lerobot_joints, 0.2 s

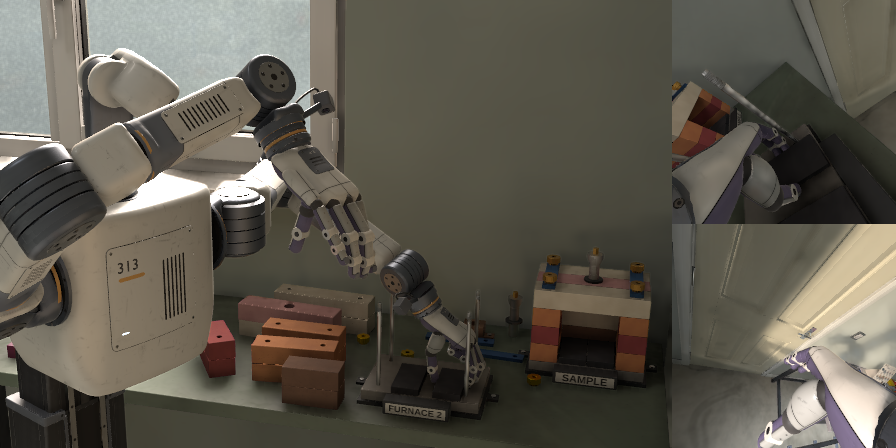R joints 126 16 -80 100 -89 100 -96, 449 26 485, 0 0 -100, 100 0 0, 96, tips 15 -12 123, 21 106 124, 4 106 125, -13 107 122, -28 104 102. L joints 90 125 -120 115 56 -30 32, 268 592 45, -1 -2 -100, -91 -41 2, 47, tips 15 -16 124, 23 -78 125, 6 -78 125, -10 -42 56, -22 -41 51. Torso joints 702. Base. Camera 1221 -875 896, -62 73 -30, 76 65 0
{"right_j1.pos": 126.3, "right_j2.pos": 16.0, "right_j3.pos": -79.7, "right_j4.pos": 99.7, "right_j5.pos": -88.9, "right_j6.pos": 100.1, "right_j7.pos": -96.2, "right_grip.pos": 100, "right_thumb_x.pos": 15.0, "right_thumb_y.pos": -12.0, "right_thumb_z.pos": 123.1, "right_index_x.pos": 21.1, "right_index_y.pos": 105.7, "right_index_z.pos": 124.2, "right_middle_x.pos": 4.0, "right_middle_y.pos": 106.3, "right_middle_z.pos": 125.3, "right_ring_x.pos": -12.5, "right_ring_y.pos": 106.7, "right_ring_z.pos": 121.6, "right_little_x.pos": -28.1, "right_little_y.pos": 104.4, "right_little_z.pos": 102.2, "left_j1.pos": 90.0, "left_j2.pos": 124.7, "left_j3.pos": -120.2, "left_j4.pos": 114.7, "left_j5.pos": 56.4, "left_j6.pos": -29.8, "left_j7.pos": 32.4, "left_grip.pos": 48, "left_thumb_x.pos": 15.2, "left_thumb_y.pos": -16.3, "left_thumb_z.pos": 124.4, "left_index_x.pos": 23.3, "left_index_y.pos": -77.8, "left_index_z.pos": 125.2, "left_middle_x.pos": 6.0, "left_middle_y.pos": -77.8, "left_middle_z.pos": 125.2, "left_ring_x.pos": -10.3, "left_ring_y.pos": -42.1, "left_ring_z.pos": 56.0, "left_little_x.pos": -21.6, "left_little_y.pos": -41.1, "left_little_z.pos": 51.3, "t1.pos": 701.9, "forward.pos": 0.0, "left.pos": 0.0, "turn_left.pos": 0.0}

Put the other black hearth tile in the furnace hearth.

{"right_j1.pos": 126.3, "right_j2.pos": 16.1, "right_j3.pos": -79.7, "right_j4.pos": 99.8, "right_j5.pos": -88.9, "right_j6.pos": 100.1, "right_j7.pos": -96.2, "right_grip.pos": 100, "right_thumb_x.pos": 14.9, "right_thumb_y.pos": -12.0, "right_thumb_z.pos": 123.1, "right_index_x.pos": 21.1, "right_index_y.pos": 105.6, "right_index_z.pos": 124.3, "right_middle_x.pos": 3.9, "right_middle_y.pos": 106.3, "right_middle_z.pos": 125.3, "right_ring_x.pos": -12.6, "right_ring_y.pos": 106.7, "right_ring_z.pos": 121.6, "right_little_x.pos": -28.2, "right_little_y.pos": 104.3, "right_little_z.pos": 102.2, "left_j1.pos": 90.0, "left_j2.pos": 124.7, "left_j3.pos": -120.2, "left_j4.pos": 114.7, "left_j5.pos": 56.4, "left_j6.pos": -29.7, "left_j7.pos": 32.4, "left_grip.pos": 33, "left_thumb_x.pos": 16.2, "left_thumb_y.pos": -38.3, "left_thumb_z.pos": 120.4, "left_index_x.pos": 22.3, "left_index_y.pos": -66.8, "left_index_z.pos": 124.2, "left_middle_x.pos": 6.0, "left_middle_y.pos": -66.8, "left_middle_z.pos": 123.2, "left_ring_x.pos": -10.1, "left_ring_y.pos": -42.0, "left_ring_z.pos": 56.2, "left_little_x.pos": -21.2, "left_little_y.pos": -41.1, "left_little_z.pos": 51.3, "t1.pos": 702.0, "forward.pos": 0.0, "left.pos": 0.0, "turn_left.pos": 0.0}
